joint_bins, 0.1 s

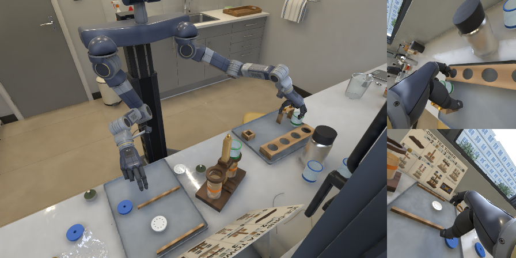R joints -53 21 78 110 5 -57 -29, 542 -276 120, 42 -5 -91, 90 -11 42, 78, tips 15 0 125, 24 93 125, 7 93 125, -9 40 66, -21 39 59. L joints 56 66 -58 64 29 -79 30, 583 521 149, -11 8 -99, -80 -60 4, 78, tips 15 0 125, 24 -93 125, 7 -93 125, -10 -40 66, -22 -39 60. Torso joints 588. Base. Camera 1078 -365 800, -65 40 -64, 53 85 -1

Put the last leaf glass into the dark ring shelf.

129 129 127 128 128 127 128 207 128 128 128 128 128 128 128 128 128 128 128 128 128 128 128 126 133 129 109 125 135 124 208 128 128 128 128 128 128 128 128 128 128 128 128 128 128 128 127 128 128 128
